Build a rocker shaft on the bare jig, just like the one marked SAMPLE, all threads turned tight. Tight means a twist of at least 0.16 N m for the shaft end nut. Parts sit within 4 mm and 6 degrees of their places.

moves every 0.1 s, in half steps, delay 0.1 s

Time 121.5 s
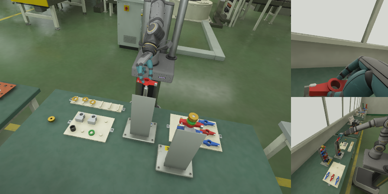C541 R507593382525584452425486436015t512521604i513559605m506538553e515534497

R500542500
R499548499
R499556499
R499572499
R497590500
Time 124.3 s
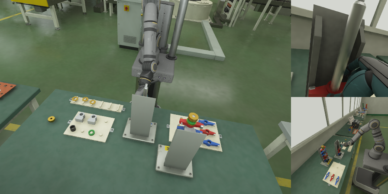C541 R507636383528584453427487433019t512518604i513560605m506538553e506541473

R398504549497526494500t500499500
R389524543496540493500m500499504
R380536538494548492500m500498506
R378544535494550492500t501499500m500499507
R376548533494552492500m500500505
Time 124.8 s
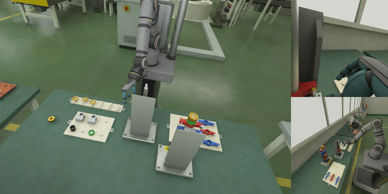C541 R491636391524582448418488443020t512517604i513562605m506537555e503540478

R379554531496552490500m500501504
R382560531494554492500
R386566529494554492500i500501500e447544457
R387570530496554493500
R390574528496552493500
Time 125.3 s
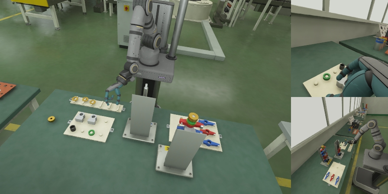C541 R467645396510579439404492474021t513516604i513562605m506537562e494546471

R394574526496550493500
R408566523496544493500
R427554518497536494500
R451536514497526497500
R473520508
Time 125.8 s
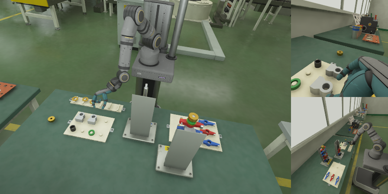C541 R447659401493577436400497507021t513516604i513563605m506537562e485556464

hold
hold
hold
hold
R497508477t500496500i500504500
R492516456501498499500
